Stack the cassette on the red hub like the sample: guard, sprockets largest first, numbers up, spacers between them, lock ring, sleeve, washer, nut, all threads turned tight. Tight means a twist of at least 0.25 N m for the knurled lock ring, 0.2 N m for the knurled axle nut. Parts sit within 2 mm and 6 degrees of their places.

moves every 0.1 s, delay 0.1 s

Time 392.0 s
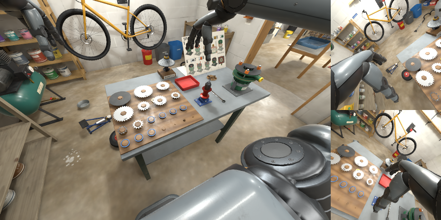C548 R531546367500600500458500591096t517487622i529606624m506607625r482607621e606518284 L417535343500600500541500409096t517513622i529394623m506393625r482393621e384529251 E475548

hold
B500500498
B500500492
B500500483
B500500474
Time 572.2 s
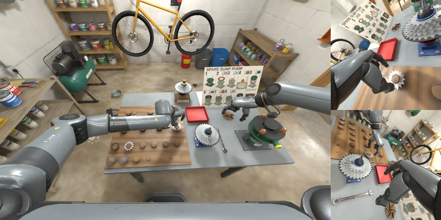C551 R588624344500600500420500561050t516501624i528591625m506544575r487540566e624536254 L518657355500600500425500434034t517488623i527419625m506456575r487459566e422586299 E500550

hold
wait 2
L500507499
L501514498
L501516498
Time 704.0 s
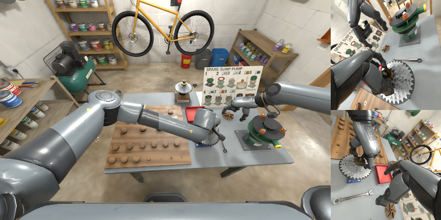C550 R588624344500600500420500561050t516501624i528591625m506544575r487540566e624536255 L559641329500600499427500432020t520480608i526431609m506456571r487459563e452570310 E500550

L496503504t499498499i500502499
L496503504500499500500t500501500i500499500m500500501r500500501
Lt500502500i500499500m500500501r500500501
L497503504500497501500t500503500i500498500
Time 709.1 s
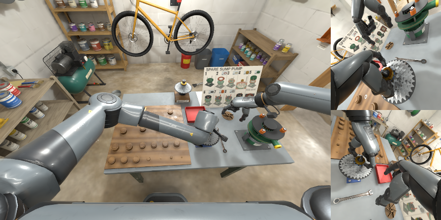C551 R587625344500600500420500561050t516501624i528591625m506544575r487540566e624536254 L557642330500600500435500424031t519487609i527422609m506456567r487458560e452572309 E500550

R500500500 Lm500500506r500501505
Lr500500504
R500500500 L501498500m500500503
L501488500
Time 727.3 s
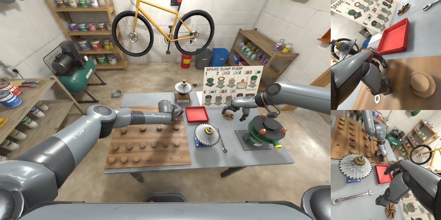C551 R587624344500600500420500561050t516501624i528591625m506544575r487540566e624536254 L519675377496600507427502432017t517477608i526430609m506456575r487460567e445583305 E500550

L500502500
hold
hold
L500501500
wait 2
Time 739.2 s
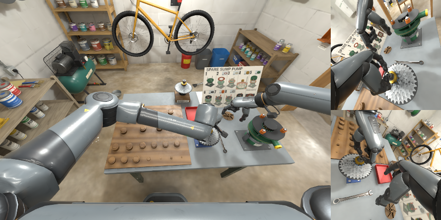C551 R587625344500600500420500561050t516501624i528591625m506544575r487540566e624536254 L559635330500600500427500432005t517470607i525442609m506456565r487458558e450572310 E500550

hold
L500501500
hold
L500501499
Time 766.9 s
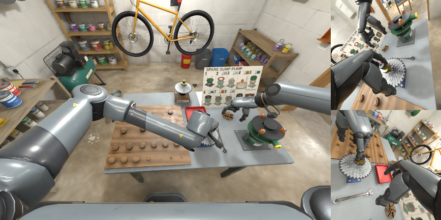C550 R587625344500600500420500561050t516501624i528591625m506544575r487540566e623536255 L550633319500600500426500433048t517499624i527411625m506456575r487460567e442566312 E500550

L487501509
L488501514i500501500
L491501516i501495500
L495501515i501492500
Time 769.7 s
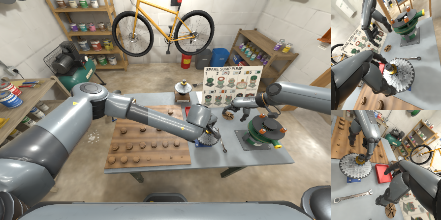C551 R588625344500600500420500561050t516501624i528591625m506544575r487540566e624536254 L553633326500600499427500432050t517499624i528408625m506456575r487460567e445565312 E500550

R498500501 L502500498
hold
hold
L501500501500488500500
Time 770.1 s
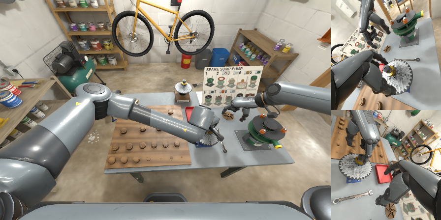C550 R588625344500600500420500561050t516501624i528591625m506544575r487540566e624536255 L553633326500600500427500432050t517499624i528408625m506456575r487460567e446565312 E500550

L503500502500477500500
L505500502500473500500
L506499502501472500500e525509495
L506499502501472500500e527507494
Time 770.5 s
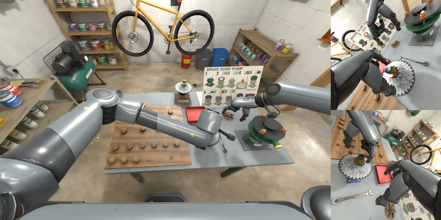C551 R588625344500600500420500561050t516501624i528591625m506544575r487540566e624536254 L555633326500600499457500410050t517499624i528408625m506456575r487460567e454570310 E500550

L506499502500472500500e528508492
L505500502500473500500e528508491
L505500502501473500500e529506490
L505500502500473501500e531497491
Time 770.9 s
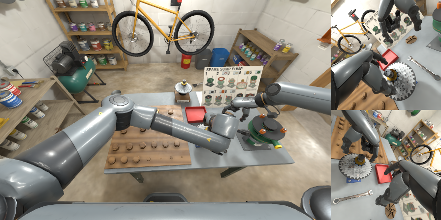C551 R588625344500600500420500561050t516501624i528591625m506544575r487540566e624536254 L558633328501600499498499400050t517499624i528408625m506456575r487460567e466573306 E500550

L505499502500475500500e530488493
L503499501501484500500e519491495
hold
hold
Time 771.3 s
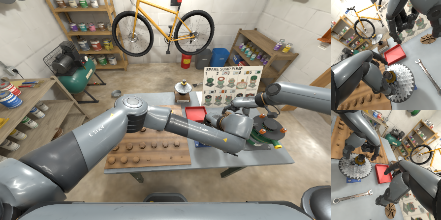C550 R587625344500600500420500561050t516501624i528591625m506544575r487540566e623536255 L559633328500600500523500403050t517499624i528408625m506456575r487460567e473570304 E500550

hold
hold
hold
Lt500501500i500499500m500500501
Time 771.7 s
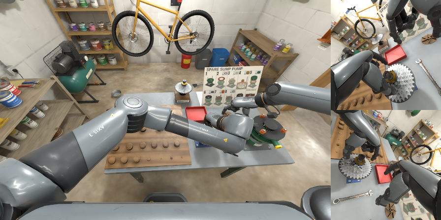C551 R588625344500600500420500561050t516501624i528591625m506544575r487540566e624536254 L559633328500600500522500402050t517499624i528408625m506456575r487460567e474570304 E500550

Lt500504500i500496500m500499511
Lt500508500i501491500m500486534
Lt500511498i501492499m500456546
Lt500510498i501491498m500442536
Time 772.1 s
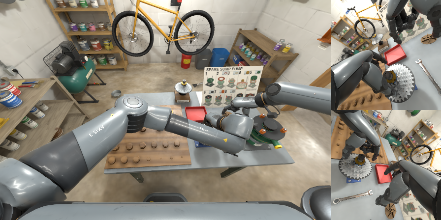C551 R588625344500600500420500561050t516501624i528591625m506544575r487540566e624536254 L559633328500600500522500402069t517507624i529399625m506443609r487460567e474570304 E500550

Lm500452515
Lm500474502
Lm500490499
hold
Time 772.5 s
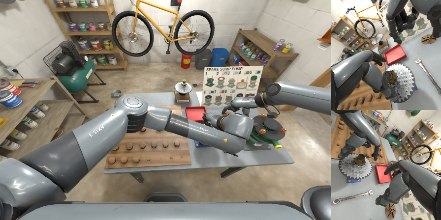C551 R588625344500600500420500561050t516501624i528591625m506544575r487540566e624536254 L559633328500600500522500402096t517513622i529394624m506396624r487460567e474570304 E500550

Lt500495501i500505501m500506500
L500501500m500506500e501495501
L500502500t500495501i500505500m500506500e502492502
L500502500t500493501i499505500m500506500e502494501
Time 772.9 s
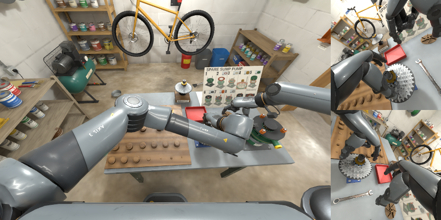C550 R588625344500600500420500561050t516501624i528591625m506544575r487540566e624536254 L559634328500600500522500402092t517508623i528400625m506400624r487460567e474568304 E500550

L500501500t500492501i499505500e502494501
Li499506500m500506500e502491502
Lt500495500i499506500m500505500
Lt500496500i499506500m500505500e503493501
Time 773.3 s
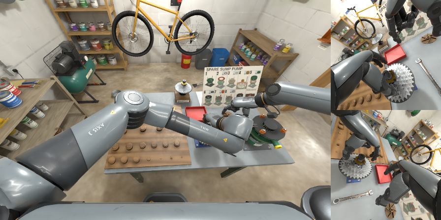C551 R588624344500600500420500561050t516501624i528591625m506544575r487540566e624536254 L559634328500600500522500402077t517500624i528407625m506407624r487460567e475565305 E500550

Lt500496500i499506500m500505500
Lt500496500i499506500m500505500
Lt500496500i499506500m500505500
Lt500496500i499505500m500505500
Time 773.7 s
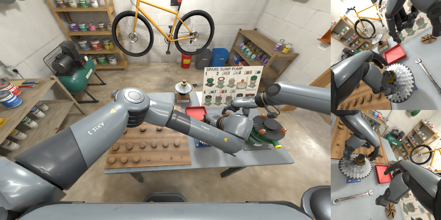C551 R588625344500600500420500561050t516501624i528591625m506544575r487540566e624536254 L559634328500600500522500402065t517495624i527415625m506413624r487460567e475564305 E500550

Lt500496500i499505500m500505500
Lt500496500i500505500m500505500
L500500500t500496500i500505500m500505500
Lt500496500i500505500m500505500
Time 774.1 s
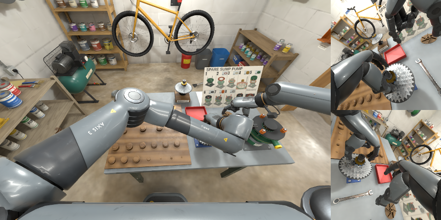C551 R588625344500600500420500561050t516501624i528591625m506544575r487540566e624536254 L559634328500600500522500402055t517491624i526421625m506419624r487460567e475564305 E500550

Lt500496500i500505500m500505500
Lt500496500i500505500m500505500
Lt500496500i500505500m500505500
Lt500496500i500505500m500505500
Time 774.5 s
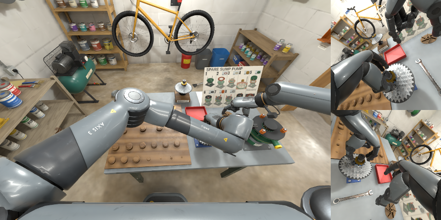C551 R588625344500600500420500561050t516501624i528591625m506544575r487540566e624536254 L559634328500600500522500402044t517486624i526427625m506425624r487460567e475564305 E500550

Lt500495500i500505500m500505500
L500500500500501500500t500495500i500505500m500505500
Lt500495500i500505500m500505500
Lt500495500i500505500m500505500
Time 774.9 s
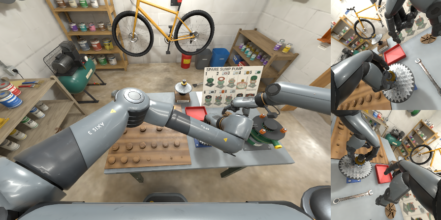C551 R588625344500600500420500561050t516501624i528591625m506544575r487540566e624536254 L559634328500600500521500402032t517481624i525433625m506431624r487460567e475564305 E500550

Lt499495500i500505500m500505500
Lt499495500i500505500m500505500
Lt500494500i500499500m500499500
Lt500494500i500499500
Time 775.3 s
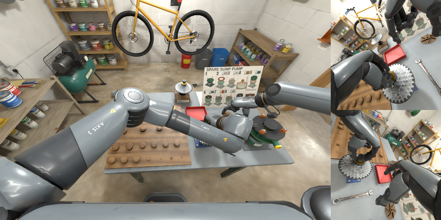C551 R588625344500600500420500561050t516501624i528591625m506544575r487540566e624536254 L559634328500600500521500402023t517475624i525436625m506435625r487460567e475564305 E500550

Lt500494500
Lt500494500
Lt500499500i500502500m500501500
Lt501493498i500506499m500505499r500500499
Lt502485495i499510497m500509497r500500497
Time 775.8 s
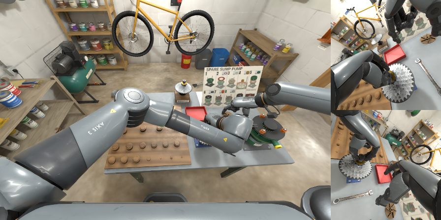C551 R588625344500600500420500561050t516501624i528591625m506544575r487540566e624536254 L559634328500600500521500402019t517470624i525436625m506434625r487460566e475564305 E500550

Lt502479493i499512496m500510496
Lr500500497
Lt502479493i499511497m500510497r500500497
L499499500500506500500r500500497
L499499500500515500500r500500497
L499500500500527500500
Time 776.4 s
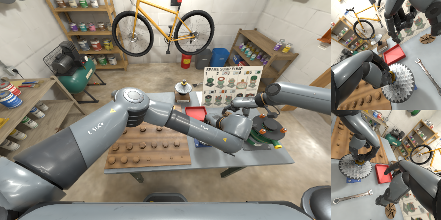C551 R588625344500600500420500561050t516501624i528591625m506544575r487540566e623536254 L559634328500600500515500401017t517469624i525437625m506435625r487460561e472563306 E500550

L499500500500540500500i499511496r500499497
L499500500499547500500
L499500500499550500500e465484511
L499500500500550500500m500509496r500499498
